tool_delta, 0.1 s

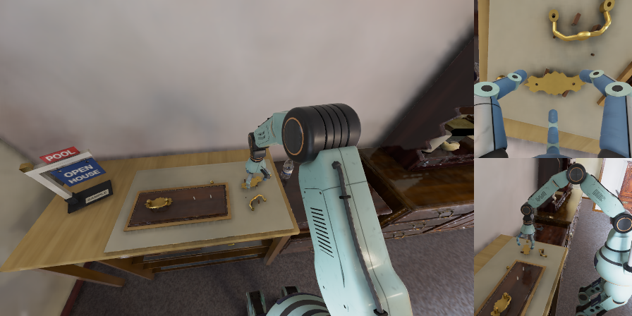R 88 660 489, 0 100 -1, -100 0 2, 94, tips 0 -55 147, 48 28 146, -48 28 146. Base. Camera 724, 0 72 69, 100 0 0

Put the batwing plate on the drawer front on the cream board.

R498500517500499501499t500500499i500500500m500500500 B500500500
